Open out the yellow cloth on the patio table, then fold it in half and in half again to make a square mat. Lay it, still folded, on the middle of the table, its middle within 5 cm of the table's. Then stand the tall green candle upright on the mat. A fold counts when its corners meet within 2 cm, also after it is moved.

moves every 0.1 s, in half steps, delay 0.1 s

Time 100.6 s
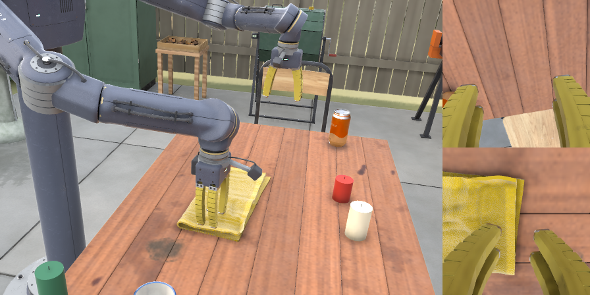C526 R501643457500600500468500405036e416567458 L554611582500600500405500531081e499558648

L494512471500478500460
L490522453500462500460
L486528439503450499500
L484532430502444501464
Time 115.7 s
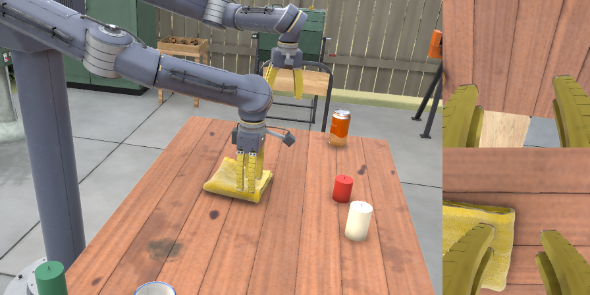C526 R525639491504600499469501405051e439557490 L554611582500600500400500495081e499558648

R499502502
R500508506505500497500
R499518510508500494500
R498528514514502490500
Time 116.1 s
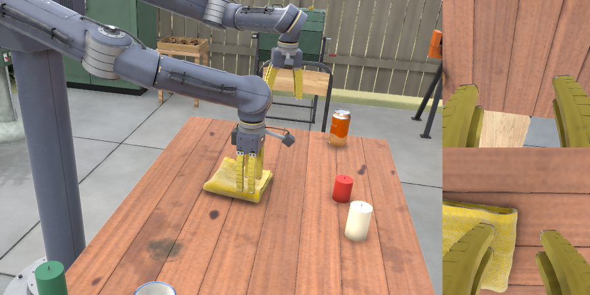C526 R524641493505600502469504405051e438559488 L554611582500600500400500495081e499558648

R497536518517502486500
R496542513514502490500
R498544508509500492500
R500536506
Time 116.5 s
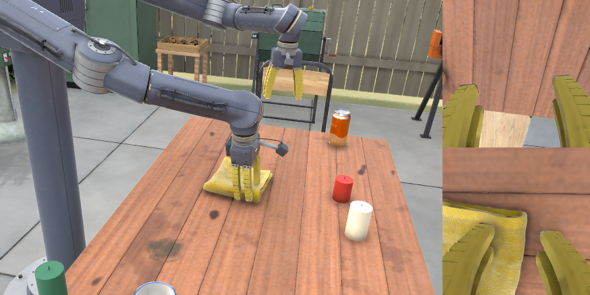C526 R524649496513599511469515406051e434566485 L554611582500600500400500495081e499558648

R499526502503500499460
R503514505500500500460
R503508509500502500460
R503506509
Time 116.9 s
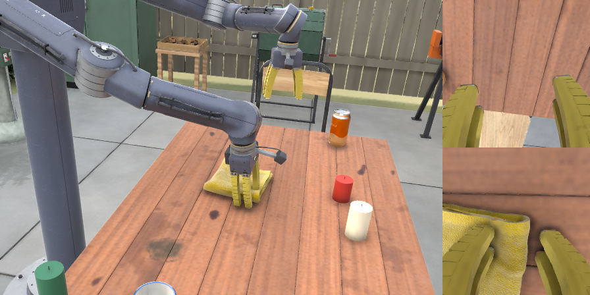C526 R524653497513598512469516406050e434568488 L554611582500600500400500495081e499558648

R501508504
R500508500498500499460
R499508496497500501463
hold
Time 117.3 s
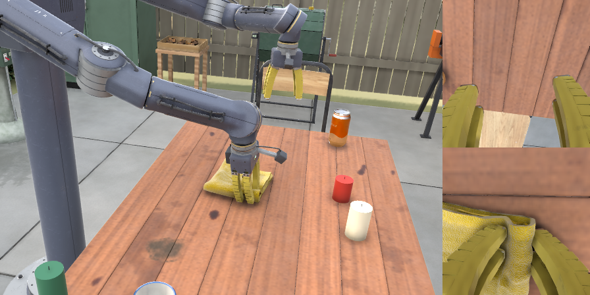C526 R525653498514598513469516406018e435568489 L554611583500600500400500495081e499558649

hold
R497508495
hold
R497502497
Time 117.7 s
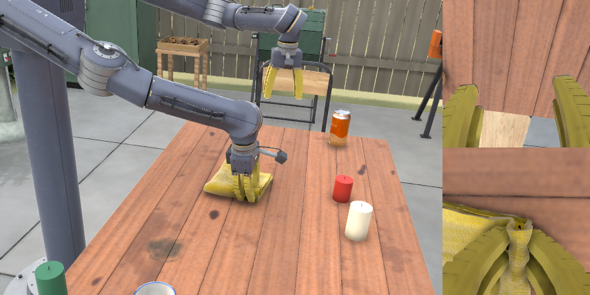C526 R525653498513598512469516406009e435568490 L554611582500600500400500495081e499558648

R497498497
R497498495
hold
hold
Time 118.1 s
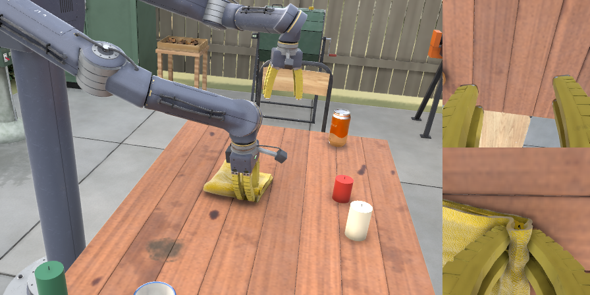C526 R524653497513598512469516406009e435567489 L554611582500600500400500495081e499558648

hold
R508500482498500493500
R516500463498500487500
R523500446497500482500
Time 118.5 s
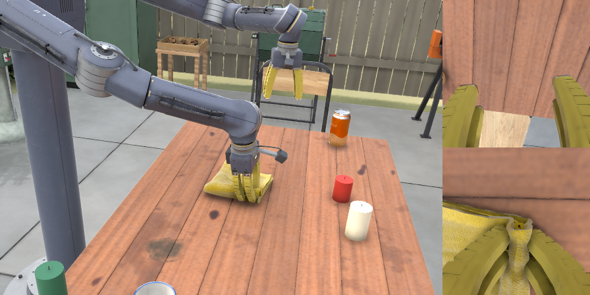C526 R525653495516598511469516406009e434568488 L554611583500600500400500495081e499558648

R529498442494500479500
R530498438492500479500
R527498441493500477500
R524498449493500477500e477518474
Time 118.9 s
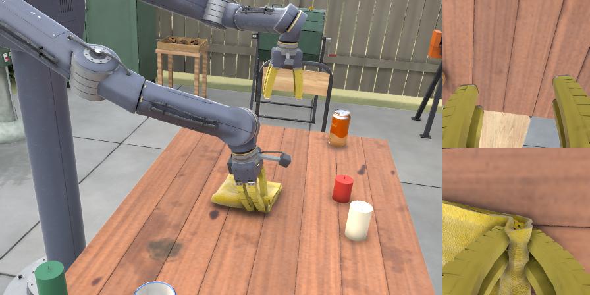C526 R531652483529595508471517406009e432568484 L554611582500600500400500495081e499558649

R521498452493500477500
R522498457493500477500
R520498456492500479500
R518500464493500481500
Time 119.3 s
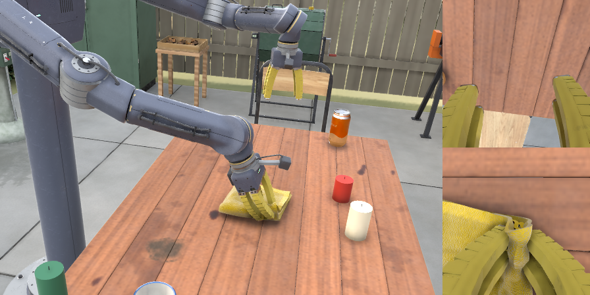C526 R536651473544590503474516405009e428571478 L554611582500600500400500495081e499558649

R514498469495500484540
R508496482
R504494493
R504492501
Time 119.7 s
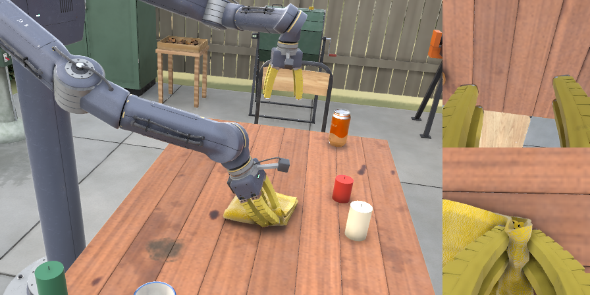C526 R538650468552585501476516404014e426573476 L554611582500600500400500495081e499558648

R502492501
R499490502
R499488502
R496476501
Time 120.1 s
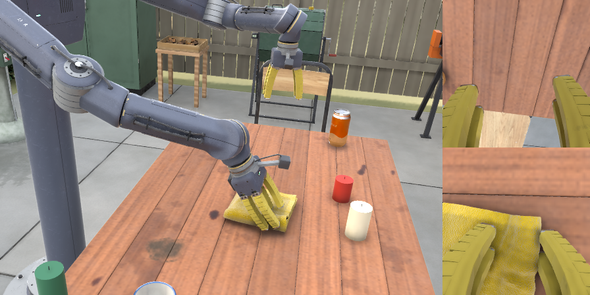C526 R538649468552585501476516404049e425573475 L554611582500600500400500495081e499558648

R492462504
R488446505
R483440501500500500531
R465444485
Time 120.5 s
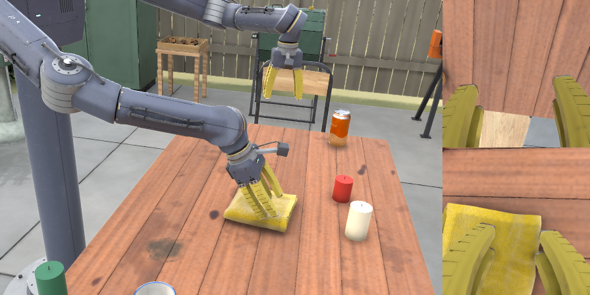C526 R536640469552585500475515404049e422570468 L554611582500600500400500495081e499558648

R446450471
R428458455
R419462445
R412464439
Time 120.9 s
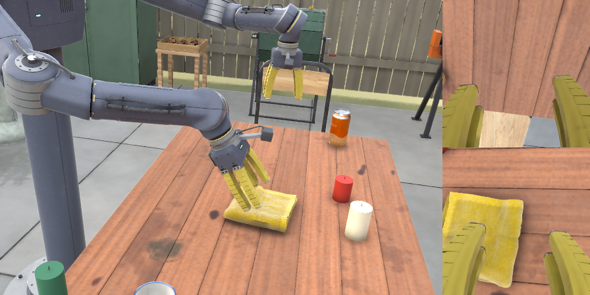C526 R524629462552585500475515404076e411566452 L554611582500600500400500495081e499558648

R410462438
R410462438
R410462438
R410462438
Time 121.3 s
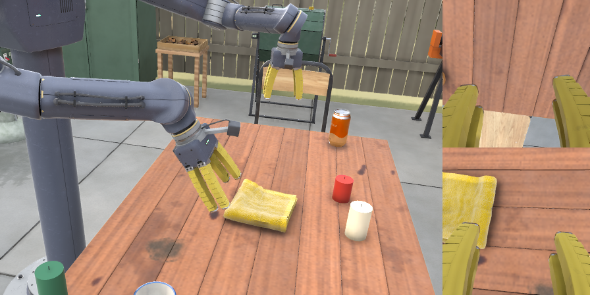C526 R506621449552585500475515404081e393561436 L554611582500600500400500495081e499558649

R412464439
R413468435501502503500
R413476431500504506500
R414488427499506510500
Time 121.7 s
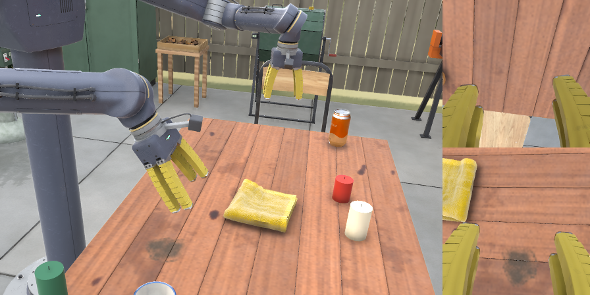C526 R487614436552586499474515405081e374556426 L554611582500600500400500495081e499558649

R417498424498508514500
R417502424497508516500
R418502422495510515500
R416502421495510515500
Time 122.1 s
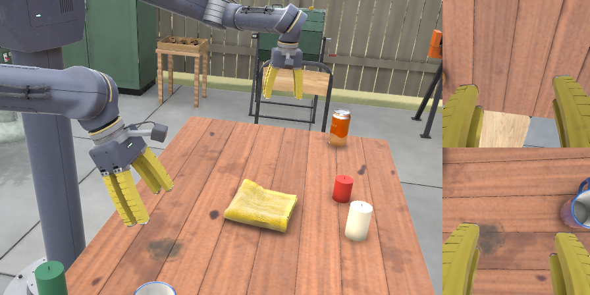C526 R469613420543590495468510406081e360550421 L554611582500600500400500495081e499558649

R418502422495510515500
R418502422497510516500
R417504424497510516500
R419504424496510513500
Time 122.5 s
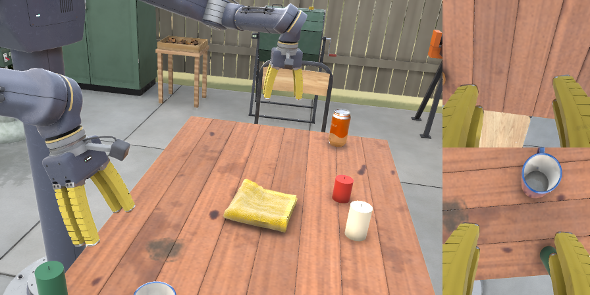C526 R450614402532594489459503409081e346545418 L554611582500600500400500495081e499558649

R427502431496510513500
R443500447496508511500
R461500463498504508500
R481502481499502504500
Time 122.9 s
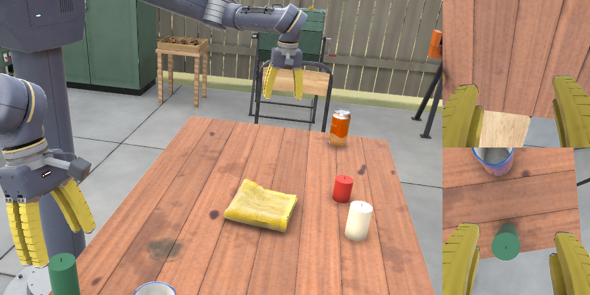C526 R438614391525596486455498411081e341542417 L554611582500600500400500495081e499558649

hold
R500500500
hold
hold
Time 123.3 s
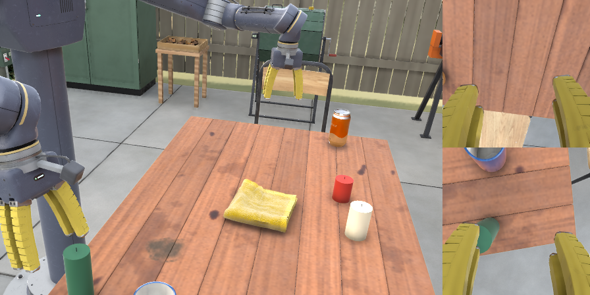C526 R437614389523596485454498411081e340542417 L554611582500600500400500495081e499558648

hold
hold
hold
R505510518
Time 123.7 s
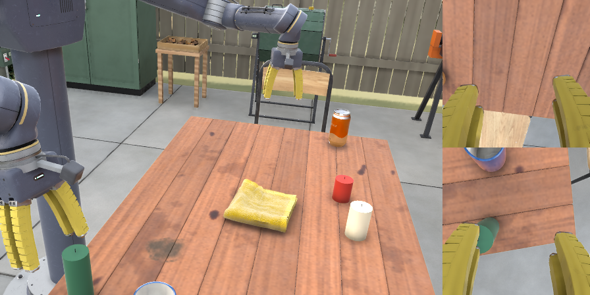C526 R437614389523596485454498411081e340542417 L554611582500600500400500495081e499558648

R509520538
R513534559503500499500
R516544568
R513556552
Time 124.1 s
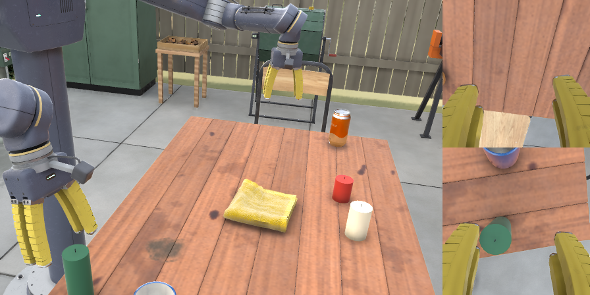C526 R439621400524596486454499411081e341545418 L554611582500600500400500495081e499558648

R506562527
R500568506
R499568502
R502558501
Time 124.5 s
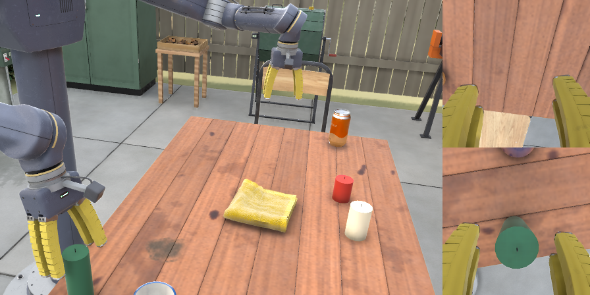C526 R440635403524596486454499411081e344552419 L554611582500600500400500495081e499558648

R500546500
R498526499
R500510500
hold
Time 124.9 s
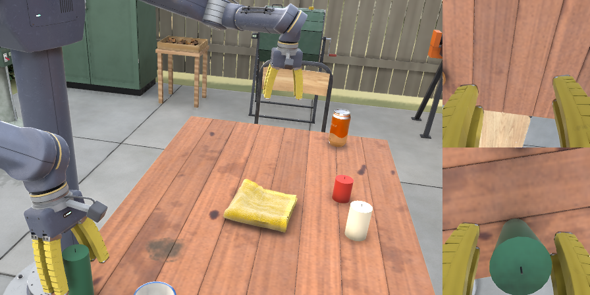C526 R440641403524596486454499411081e345555420 L554611582500600500400500495081e499558648

R500500500500500500460
R500498500500500500460
R500498500500500500460
R500500500
hold
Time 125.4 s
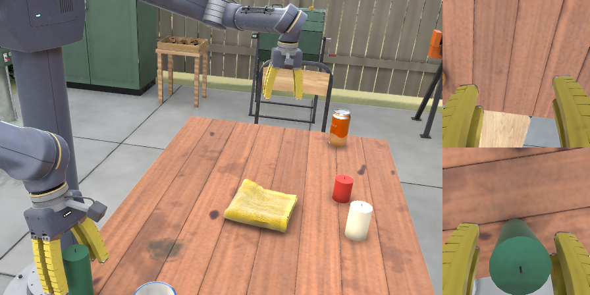C526 R440641403524596486454499411075e345555420 L554611582500600500400500495081e499558648

R500500500500500500460
R500500500500500500460
R500500500500500500460
R500500500500500500461
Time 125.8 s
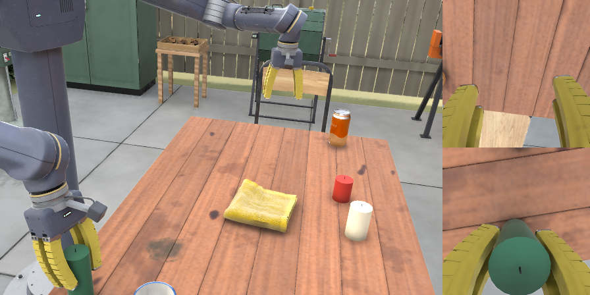C526 R440641403524596486454499411038e345555420 L554611582500600500400500495081e499558648

hold
R500498500
R500486500
R500468500
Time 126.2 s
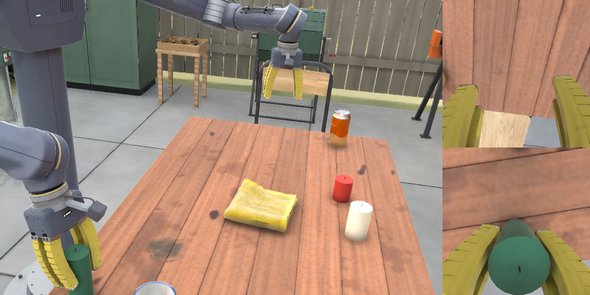C526 R440641403524596486454499411038e345555420 L554611582500600500400500495081e499558648

R500446500
R500436500e492464491
R501442498
R501458498
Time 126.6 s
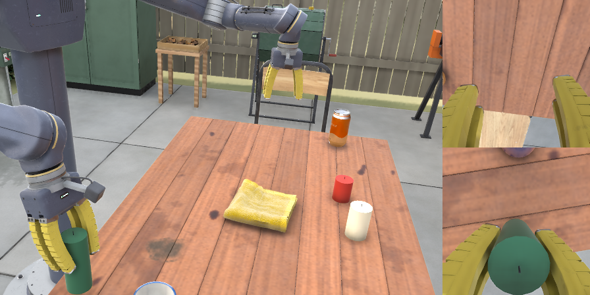C526 R440629403524596486454499411037e343548418 L554611582500600500400500495081e499558648

R502478501
hold
hold
hold
R513490512
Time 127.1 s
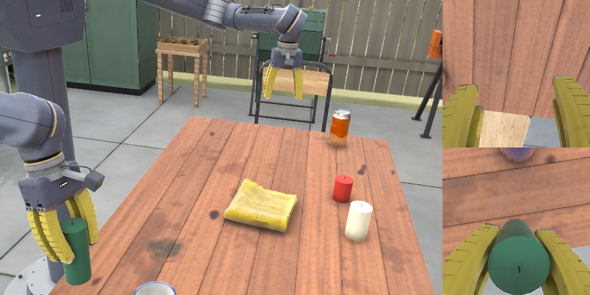C526 R440626403524596486454499411037e343547418 L554611582500600500400500495081e499558648

R530482526
R553480544
R568484557
R579492569
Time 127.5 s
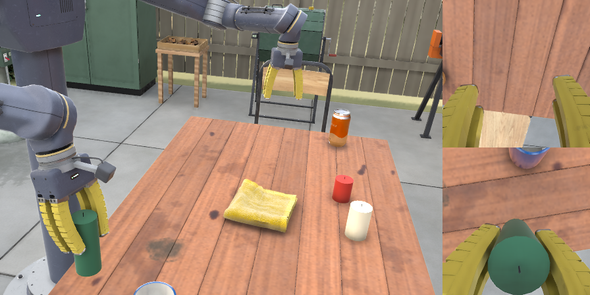C526 R446623408524596486454499411037e347547418 L554611582500600500400500495081e499558648

R582496572
R584500572
R583500570
R583500570
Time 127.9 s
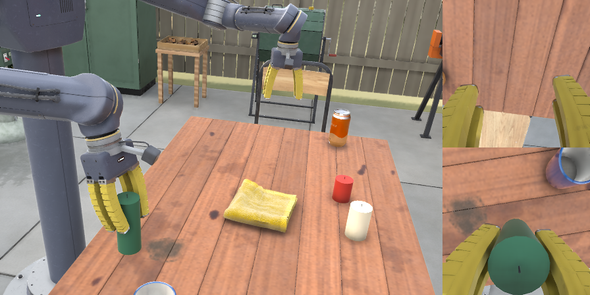C526 R463622423524596486454499411037e364550421 L554611582500600500400500495081e499558648

R582500572
R582500572
R584500572
R583500570
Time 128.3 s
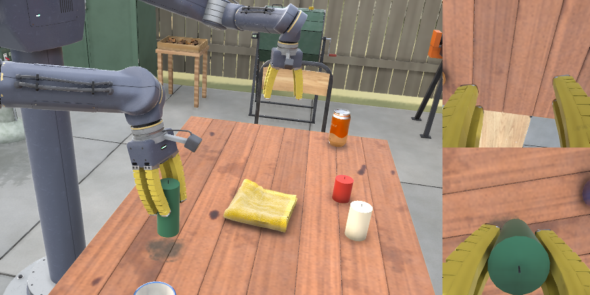C526 R482623440524596486454499411037e387553431 L554611582500600500400500495081e499558648

R582500572
R582500572
R582498572
R583498570
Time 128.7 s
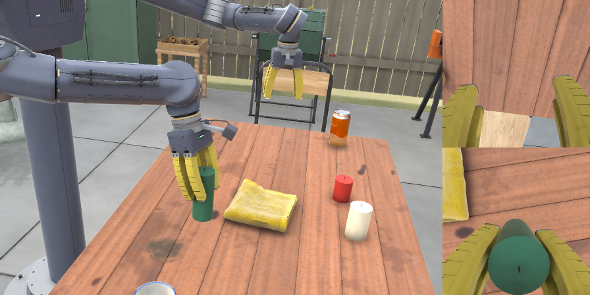C526 R500623455524596487454499411037e405555442 L554611582500600500400500495081e499558648

R585498571
R582500572
R582500572
R581502569
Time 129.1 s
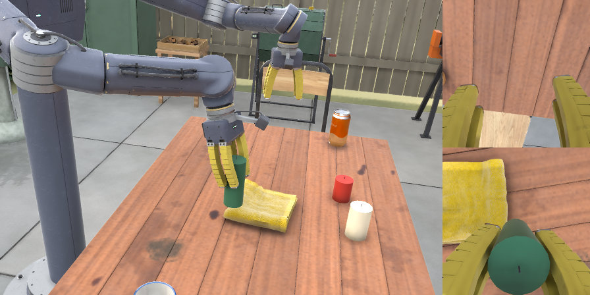C526 R515623468523596487454499411037e419555454 L554611582500600500400500495081e499558648

R578508566
R559530552
R538550533
R520554517
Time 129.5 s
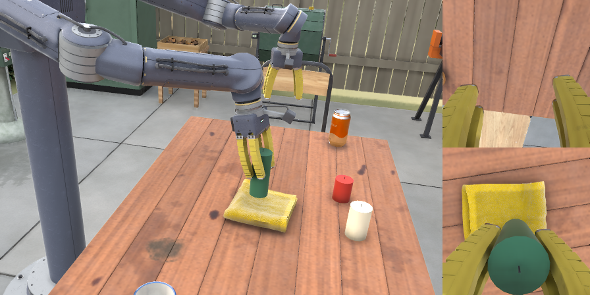C526 R531627482523596487454499411037e434557478 L554611583500600500400500495081e499558648

R510542507
R504530501
R501522498
R500514500
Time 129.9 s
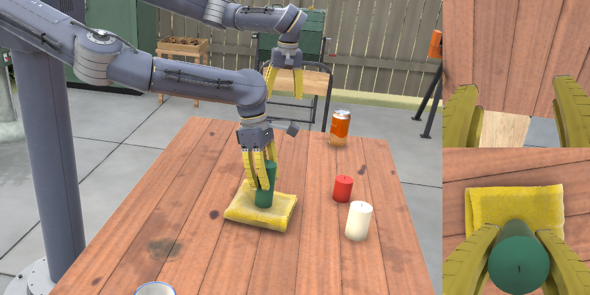C526 R533636484524596486454499411037e436560483 L554611582500600500400500495081e499558648

hold
hold
hold
R500498500500500500537
R500496500
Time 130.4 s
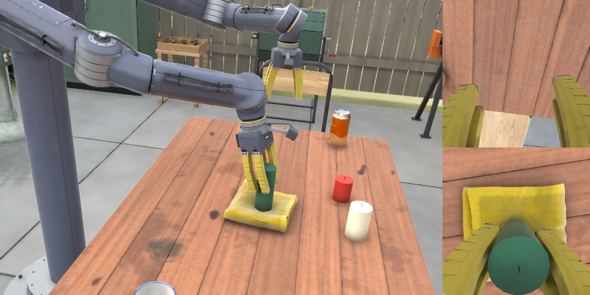C526 R534637484524596486454499411037e436561484 L554611582500600500400500495081e499558648

R500494500
R500490500
R497476501
R495458503
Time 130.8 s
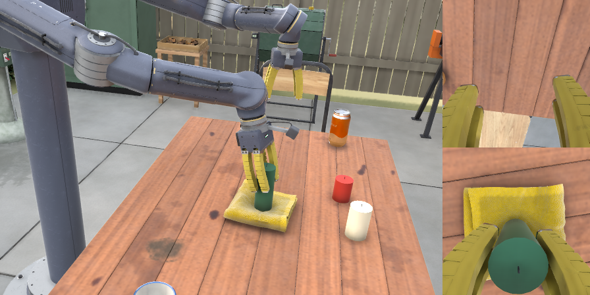C526 R533635484524596486454499411047e436560483 L554611582500600500400500495081e499558648

R495436503
R491420501
R478416497
R460424487
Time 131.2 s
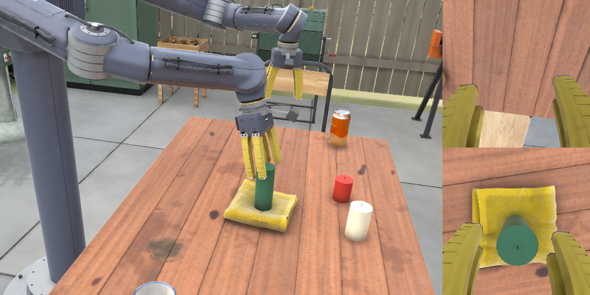C526 R532623484525596486454499411076e434553476 L554611582500600500400500495081e499558648

R436440476
R416456467
R405464462
R403466461
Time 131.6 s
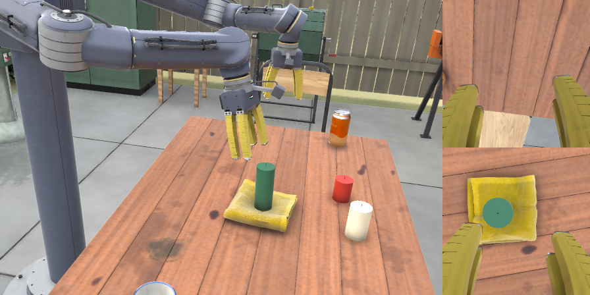C526 R520610480525596486454499411076e425546458 L554611582500600500400500495081e499558648

R407468463
R413470464e430488434
R431478472
R452486481
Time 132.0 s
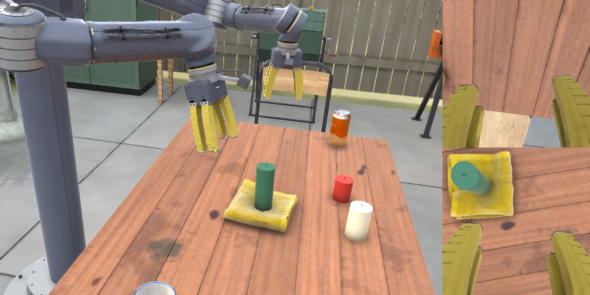C526 R501603473525596486454499411076e409542442 L554611582500600500400500495081e499558649

R476492490
hold
hold
hold
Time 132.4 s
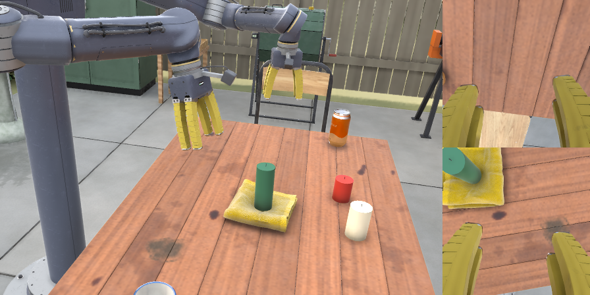C526 R494601470524596486454499411076e404541437 L554611582500600500400500495081e499558649

hold
hold
hold
hold
